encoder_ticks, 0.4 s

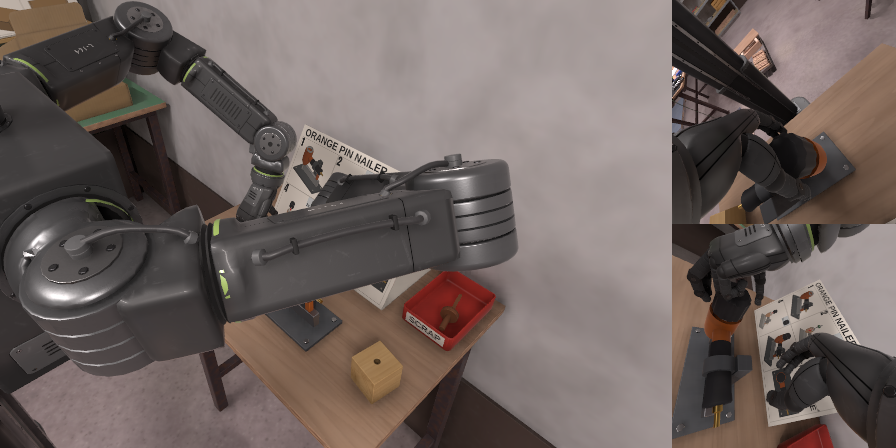R joints 97 31 -124 110 50 -30 54, 482 -29 216, 1 0 -100, 64 77 1, 31, tips 12 18 104, 20 61 105, 5 61 105, -8 34 55, -18 33 50. L joints 98 26 -127 97 116 -66 -122, 432 122 194, 26 1 -97, 96 2 26, 70, tips 13 2 105, 20 -80 106, 5 -81 105, -8 -33 56, -18 -33 48. Torso joints 869. Base. Camera 32 -501 795, 55 55 -63, 71 -70 1
3149,2405,635,3297,2615,1708,2659,31,12,18,104,20,61,105,5,61,105,-8,34,55,-18,33,50,3166,2340,602,3151,3371,1296,661,70,13,2,105,20,-80,106,5,-81,105,-8,-33,56,-18,-33,48,869,0,0,2048

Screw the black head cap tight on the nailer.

3152,2405,635,3298,2618,1708,2658,30,12,18,104,20,61,105,5,61,105,-8,34,55,-18,33,50,3168,2453,602,3222,3338,1533,1308,70,13,2,105,20,-80,106,5,-81,105,-8,-33,56,-18,-32,50,868,0,0,2048
